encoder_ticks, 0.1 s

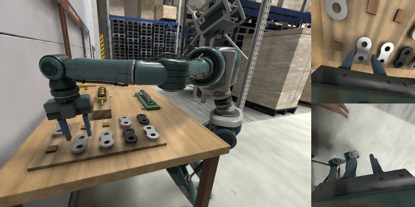R joints 134 97 -107 117 -81 116 35, 298 -451 166, 1 0 -100, -20 -98 0, 38. L joints 83 89 -81 62 -88 97 -70, 321 675 57, -6 -8 -99, -67 -73 10, 48. Torso joints 330. Base. Camera -65 911 307, 43 -84 -33, -88 -46 4
3577,3148,829,3382,1121,3363,2444,38,2991,3058,1129,2750,1042,3153,1257,48,330,0,0,2048

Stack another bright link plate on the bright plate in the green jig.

3577,3149,829,3382,1121,3363,2443,38,2969,3055,1115,2746,1058,3122,1255,48,330,0,0,2048
